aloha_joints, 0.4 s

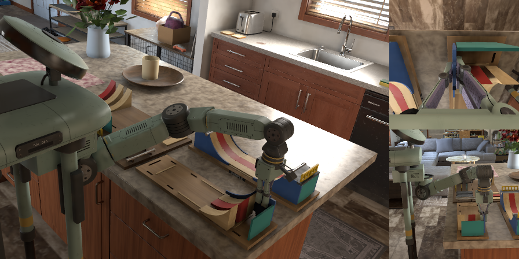R joints 27 113 88 61 70 103 5, 533 -532 88, 0 0 -100, -100 10 0, 5. Torso joints 610. Base. Camera -447 -928 837, 73 51 -46, 62 -78 10
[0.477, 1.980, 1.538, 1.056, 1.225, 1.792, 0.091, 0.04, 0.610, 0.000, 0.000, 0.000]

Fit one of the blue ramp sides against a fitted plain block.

[0.473, 1.973, 1.540, 1.066, 1.228, 1.785, 0.087, 0.00, 0.610, 0.000, 0.000, 0.000]
